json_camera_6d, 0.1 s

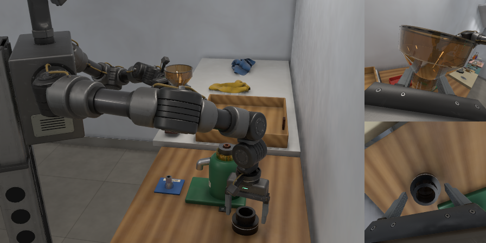R 186 271 1143, 2 91 42, -91 -15 38, 94. L -2 -120 1470, 59 32 -74, -81 26 -53, 50. Base. Camera 1553, -2 -91 -42
{"right": {"position": [0.186, 0.271, 1.143], "rotation": [-0.404, 0.391, -0.827, -0.914, -0.150, 0.376], "gripper": 0.094}, "left": {"position": [-0.002, -0.120, 1.470], "rotation": [-0.023, -0.908, -0.417, -0.808, 0.263, -0.528], "gripper": 0.050}, "base": [0.000, 0.000, 0.000]}

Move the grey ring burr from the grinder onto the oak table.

{"right": {"position": [0.183, 0.225, 1.128], "rotation": [-0.396, 0.392, -0.830, -0.918, -0.147, 0.369], "gripper": 0.094}, "left": {"position": [-0.003, -0.120, 1.470], "rotation": [-0.024, -0.908, -0.418, -0.807, 0.264, -0.528], "gripper": 0.040}, "base": [0.000, 0.000, 0.000]}
